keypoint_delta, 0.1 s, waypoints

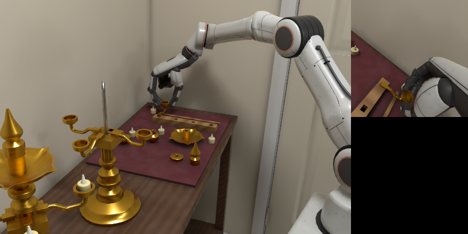R -25 546 1334, -1 100 0, -96 -1 27, 26, tips 22 43 176, 34 90 178, 9 90 177, -14 57 87, -30 57 78. Base. Camera 1345, 1 42 91, 100 -2 0

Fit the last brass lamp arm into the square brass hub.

R500499500486499504515499496t502521494i498488497m499490496r499501495l500501497 B500500500
